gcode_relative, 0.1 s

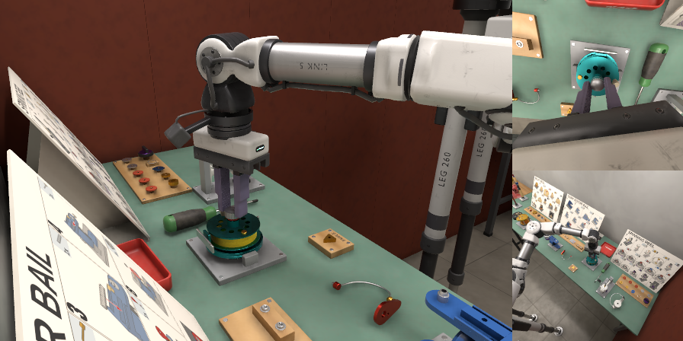R 680 -297 88, 1 0 -100, 8 -100 0, 24. Base. Camera 1056 113 377, -67 -64 -38, -68 73 -2

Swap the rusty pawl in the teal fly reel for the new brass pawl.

G91 G1 X0.7 Y-0.6 Z0.1 A-0.1 B0.1 C11.8 S16.0
